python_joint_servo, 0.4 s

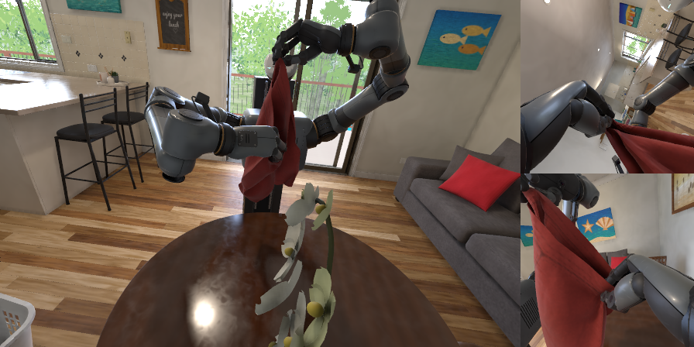R joints 106 68 -108 74 11 89 136, 509 -106 1127, -70 45 -56, 34 89 29, 0, tips 16 41 122, 24 53 124, 6 53 123, -13 49 121. L joints 134 62 -88 78 -160 -64 -87, 422 -87 1318, 6 -78 -62, 59 53 -61, 0, tips 15 -46 120, 24 -54 125, 6 -56 125, -13 -49 121. Torso joints 492. Camera 1040 -213 1327, -88 15 -45, 12 99 9
right.servo_j([1.854, 1.185, -1.877, 1.295, 0.200, 1.550, 2.372])
right.gripper.move(0.000)
right.move_thumb(0.016, 0.041, 0.122)
right.move_index(0.024, 0.053, 0.124)
right.move_middle(0.006, 0.053, 0.123)
right.move_ring(-0.013, 0.049, 0.121)
left.servo_j([2.345, 1.078, -1.532, 1.367, -2.800, -1.111, -1.525])
left.gripper.move(0.000)
left.move_thumb(0.015, -0.046, 0.120)
left.move_index(0.024, -0.054, 0.125)
left.move_middle(0.006, -0.056, 0.125)
left.move_ring(-0.013, -0.049, 0.121)
torso.move(0.492)

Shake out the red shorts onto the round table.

right.servo_j([1.862, 1.193, -1.877, 1.302, 0.189, 1.543, 2.373])
right.move_thumb(0.021, 0.070, 0.108)
right.move_index(0.022, 0.033, 0.116)
right.move_middle(0.006, 0.045, 0.120)
right.move_ring(-0.013, 0.048, 0.121)
left.servo_j([2.347, 1.120, -1.546, 1.420, -2.767, -1.063, -1.551])
left.move_thumb(0.021, -0.069, 0.108)
left.move_index(0.022, -0.036, 0.116)
left.move_middle(0.006, -0.045, 0.120)
